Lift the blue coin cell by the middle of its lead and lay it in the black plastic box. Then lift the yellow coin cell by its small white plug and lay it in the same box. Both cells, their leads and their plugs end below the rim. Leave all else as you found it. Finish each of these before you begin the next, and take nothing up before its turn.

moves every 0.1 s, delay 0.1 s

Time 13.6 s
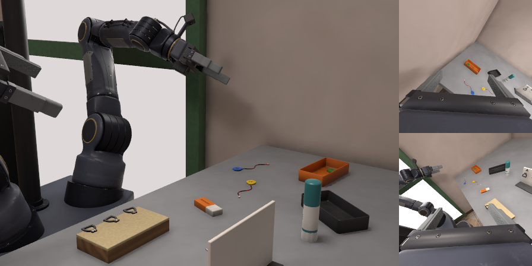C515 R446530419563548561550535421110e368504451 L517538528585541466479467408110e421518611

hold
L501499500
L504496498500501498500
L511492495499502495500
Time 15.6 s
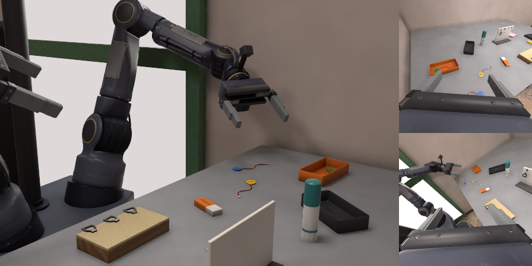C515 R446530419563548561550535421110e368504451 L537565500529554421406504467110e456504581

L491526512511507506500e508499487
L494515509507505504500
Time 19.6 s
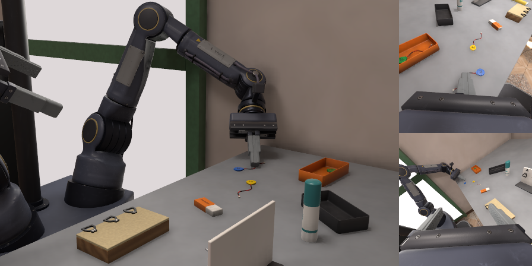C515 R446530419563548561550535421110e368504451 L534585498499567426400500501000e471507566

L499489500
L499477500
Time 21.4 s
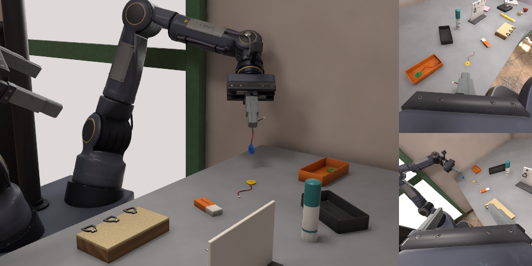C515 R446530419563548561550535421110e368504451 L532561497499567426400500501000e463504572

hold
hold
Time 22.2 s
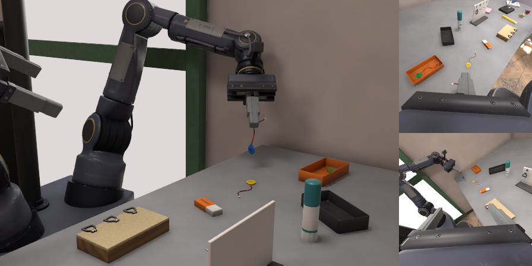C515 R446530419563548561550535421110e368504451 L533561494503566425400500496000e463504571

L515496470494487499500
L518496463494484498500
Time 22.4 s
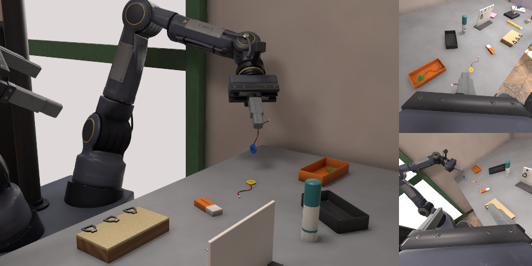C515 R446530419563548561550535421110e368504451 L535560490507564423400500490000e463504570

L519495460494482498500
L520496457495481498500
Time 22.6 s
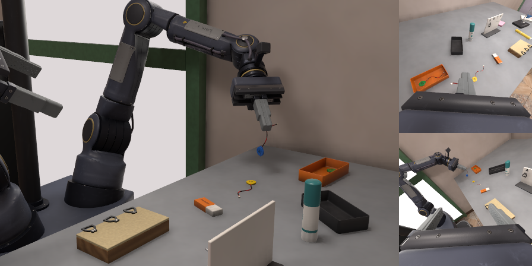C515 R446530419563548561550535421110e368504451 L539560482517560422402500479000e464504567

L521497457496481499500
L522498456498480499500
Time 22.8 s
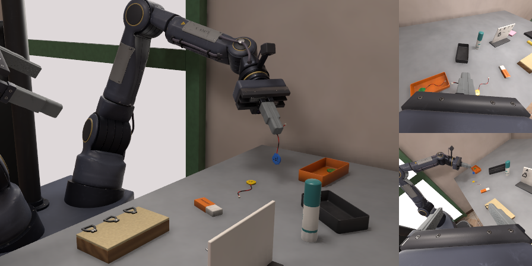C515 R446530419563548561550535421110e368504451 L545559470531557424407500463000e466505558

L523499455499480499500
L522499455500480500500e486512427
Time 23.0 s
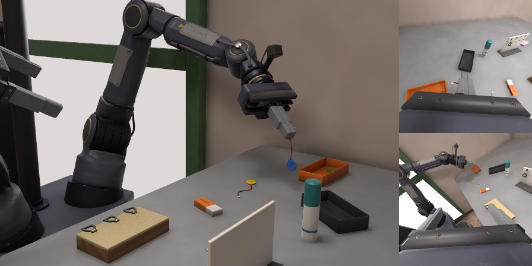C515 R446530419563548561550535421110e368504451 L548559463539556427412500453000e466505552

L522500456502480501500e480521417
L521499456503481502500e482533416
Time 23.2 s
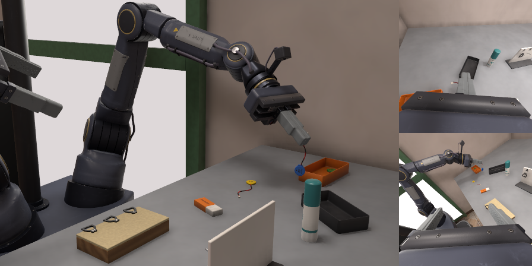C515 R446530419563548561550535421110e368505451 L554560451551557436422499437000e461510528

L521500458503481502500e490546421
L518501460503483503500e503552435
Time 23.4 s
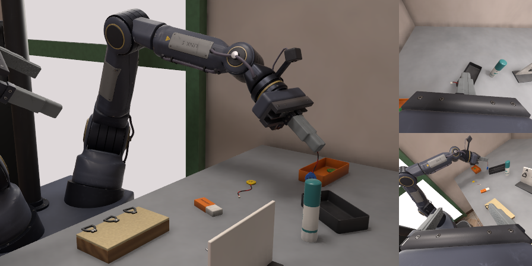C515 R445530419563548561550535421110e368504451 L558560444557559443429500430000e459514520

L516502465503485504500
L514502474502488503500
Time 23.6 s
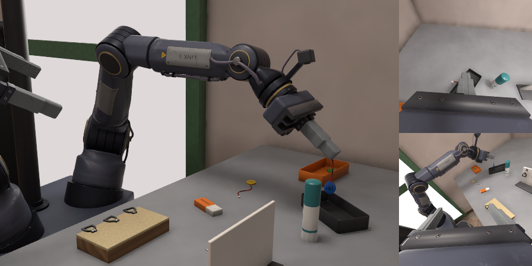C515 R445530419563548561550535421110e368505451 L563560433563563454441500419000e462531501

L509502482501491502500e526537483
L504500490501495501500e519525491
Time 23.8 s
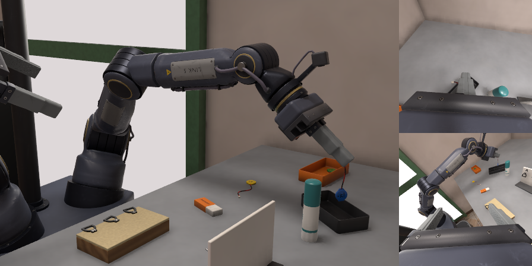C515 R446530419563548561550535421110e368505451 L565561428564565460447500415000e465535498

L501501495501498501500
L501499499
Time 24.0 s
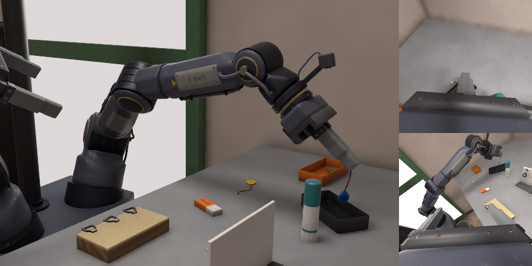C515 R446530419563548561550535421110e368505451 L566561425565566463450501413000e469541496

hold
hold
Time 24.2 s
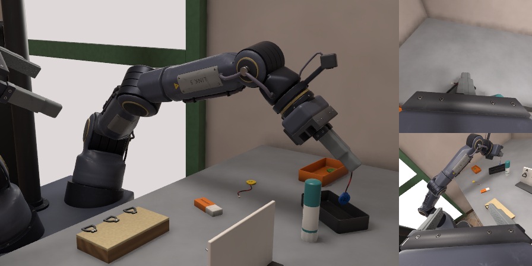C515 R445530419563548561550535421110e368505451 L566561425565567464451501413000e471542496

hold
hold
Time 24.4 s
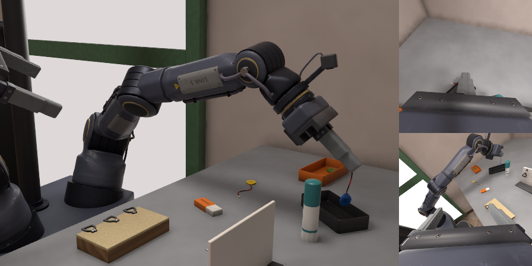C515 R445530419563547561550535421110e368505451 L566562425565567464451501413000e471542496

hold
L500498502
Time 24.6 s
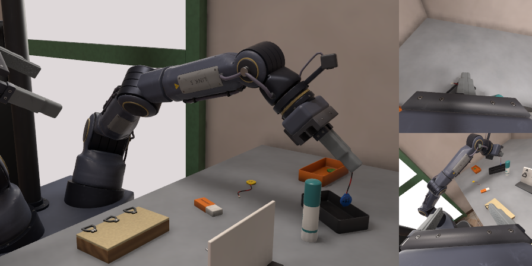C515 R445530419563547561550535421110e368505451 L566561425565567464451501413000e471542496

L501498503
hold
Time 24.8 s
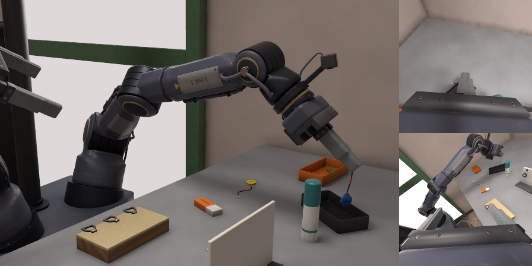C515 R445530419563547561550535421110e368505451 L566561425565567464451501413000e471542496

hold
L499499501
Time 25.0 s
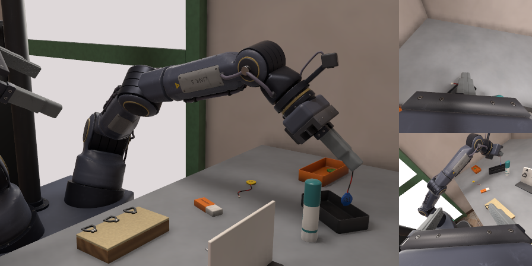C515 R446530419563547561550535421110e368505451 L567561425565567464451501413000e471542496

hold
hold
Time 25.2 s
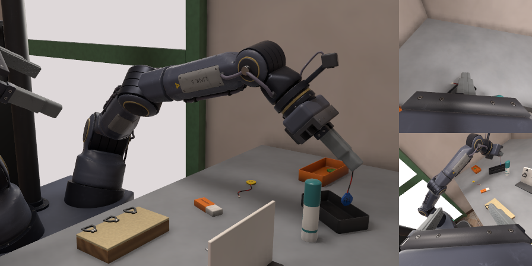C515 R446530419563547561550535421110e368505451 L567561425565567464451501413000e471542496

hold
hold
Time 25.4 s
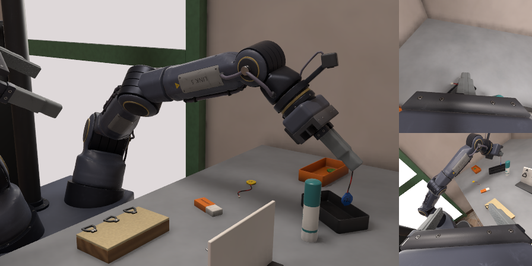C515 R445530419563547561550535421110e368505451 L566561425565567464451501413000e471542496

hold
hold
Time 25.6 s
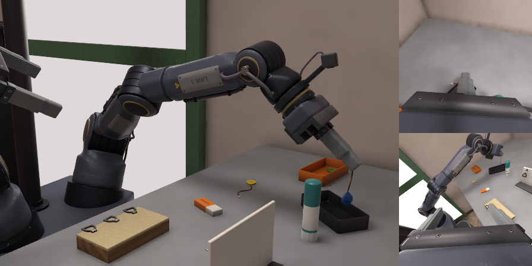C515 R445530419563547561550535421110e368505451 L566561425565567464451501413000e471542496

hold
hold
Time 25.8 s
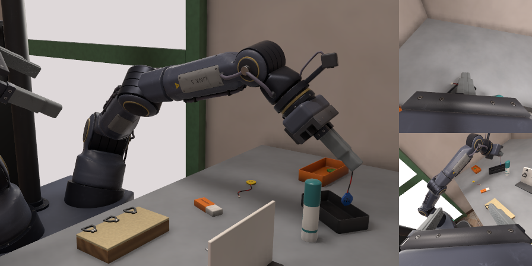C515 R445530419563547561550535421110e368505451 L566561425565567464451501413000e471542496

hold
hold
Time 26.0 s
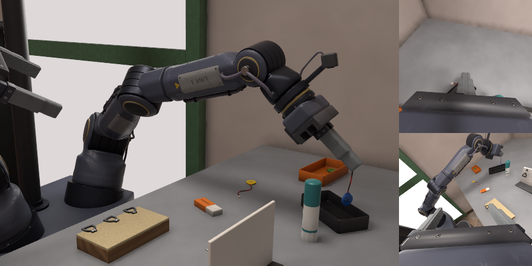C515 R445530419563547561550535421110e368505451 L566561425565567464451501413000e471542496

hold
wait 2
L501500500
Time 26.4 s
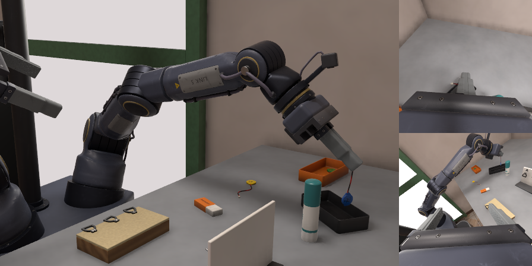C515 R445530419563547561550535421110e368505451 L566561425565567464451501413000e471542496

L502502498499500500500
L504507496
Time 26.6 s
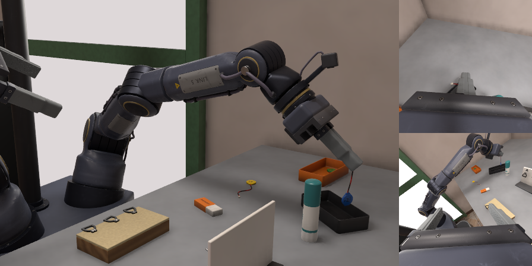C515 R445530419563547561550535421110e368505451 L567561425565566464451501413000e472543496

L505512495
L503516498
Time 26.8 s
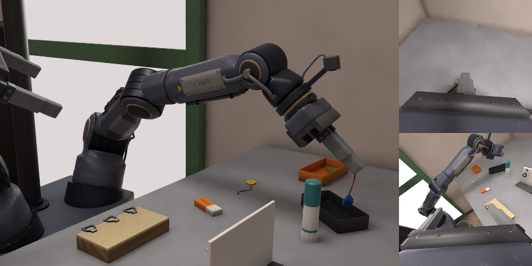C515 R445530419563547561550535421110e368505451 L567563424565566463451500413000e473544496

L499517503
L493515512500500501500
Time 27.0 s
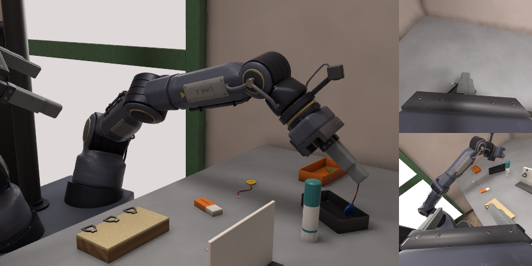C515 R446530419563548561550536421110e368505451 L569568423565566463451500413000e471545495

L489515521501500502500
L487516524501500502500
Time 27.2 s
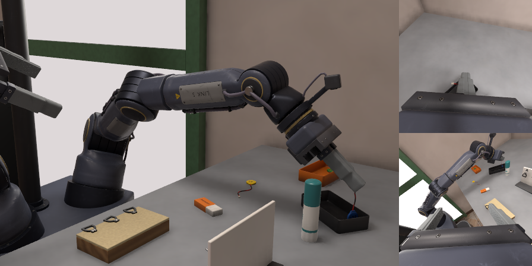C515 R445530419563547561550535421110e368505451 L568570425565567463451500413000e468543494

L487520523502500502500
L490521518502500502500
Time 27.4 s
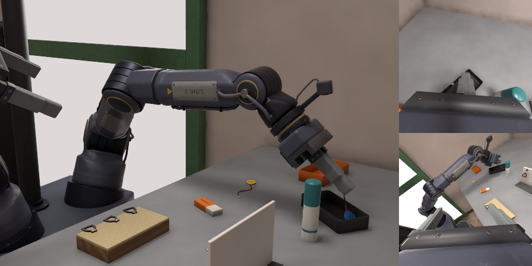C515 R445530419563547561550535421110e368505451 L564575431563568464451500413000e460537494

L494519512501500502500
L497514507
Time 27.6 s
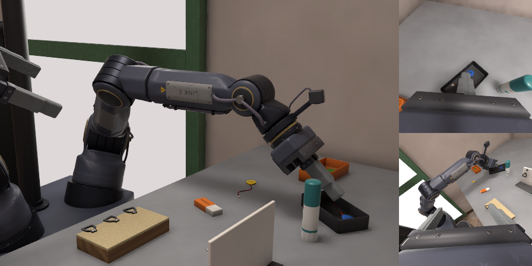C515 R445530419563547561550535421110e368505451 L562580434562570465451500413000e458536495

L498508503
hold
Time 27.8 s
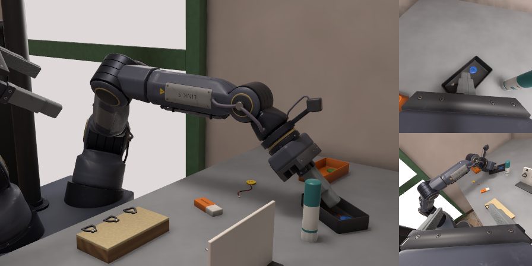C515 R446530419563548561550536421110e368505451 L562582435562570465451500413000e457536495

L500500502500500501500
hold
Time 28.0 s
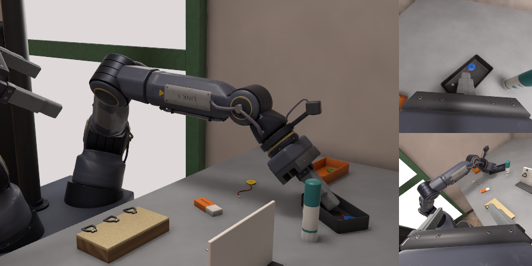C515 R445530419563547561550535421110e368505451 L562583435562570465451500413000e457536494

L500499501
hold
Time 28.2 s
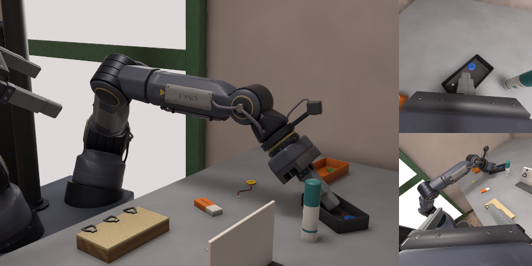C515 R446530419563547561550535421110e368505451 L562583435561571465451500413000e458536495

hold
hold
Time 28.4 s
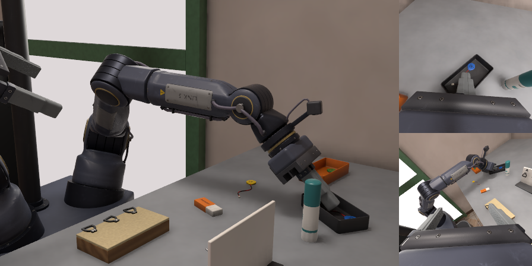C515 R445530419563547561550535421110e368505451 L562583435561571465451500413000e458536495

hold
hold
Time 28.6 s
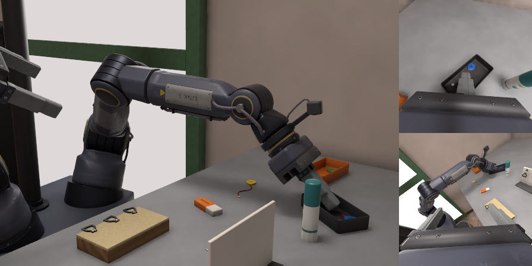C515 R445530419563547561550535421110e368505451 L562583435561571465451500413000e458536495

hold
hold
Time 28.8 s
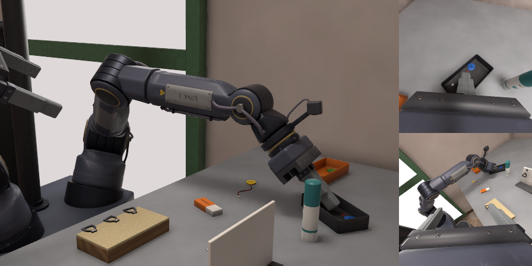C515 R445530419563547561550535421110e368505451 L562583435561571465451500413000e458536495

L500499501500500500510
hold
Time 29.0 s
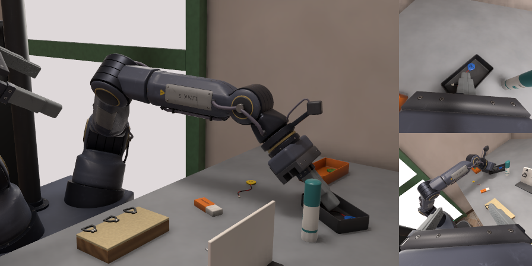C515 R445530419563547561550535421110e368505451 L562583435561571465451500413000e458536495

hold
hold
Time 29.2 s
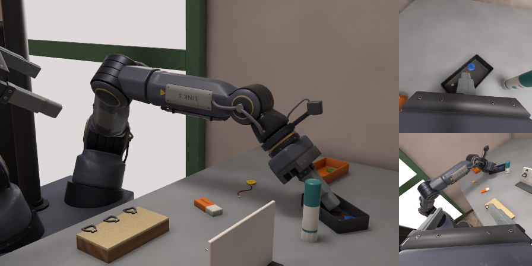C515 R445530419563547561550535421110e368505451 L562583435561571465451500413005e458537495

hold
hold
